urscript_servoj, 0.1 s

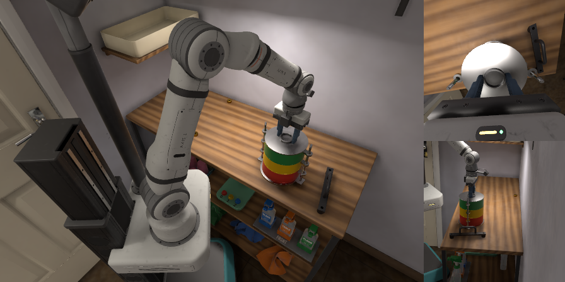R joints -33 18 109 0 53 -13, 462 257 195, 0 0 -100, 72 -70 0, 49. Torso joints 433. Base. Camera 236 -379 810, -5 72 -70, 100 0 -7
servoj([-0.5693, 0.3141, 1.9071, 0.0009, 0.9217, -0.2327])
rq_move(141)
set_torso([0.433])
set_base([0.000, 0.000, 0.0000])

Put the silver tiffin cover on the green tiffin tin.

rq_move(115)
set_base([0.000, 0.000, 0.0001])
